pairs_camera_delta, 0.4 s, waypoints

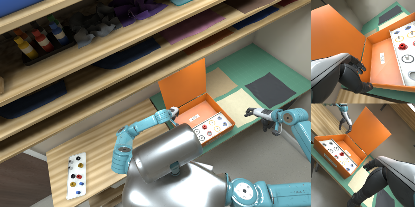R 537 100 938, 15 54 83, -55 -65 53, 96, tips 15 -12 123, 21 106 124, 4 106 125. L 126 98 1144, 17 54 82, -42 79 -44, 40, tips 15 -19 125, 21 -74 126, 4 -74 125. Base. Camera 1178, -16 -54 -83

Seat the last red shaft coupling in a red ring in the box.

R: position x=+0 y=+0 z=+0 rotation rx=+0.1 ry=+0.1 rz=+0.1 | L: position x=-166 y=+3 z=+25 rotation rx=-2.9 ry=-10.6 rz=-15.7 grip=-1 thumb thumb_x=+0 thumb_y=+0 thumb_z=+0 index index_x=+0 index_y=+0 index_z=+0 middle middle_x=+0 middle_y=+0 middle_z=+0 | base forward=+0 left=+0 turn_left=+0.0
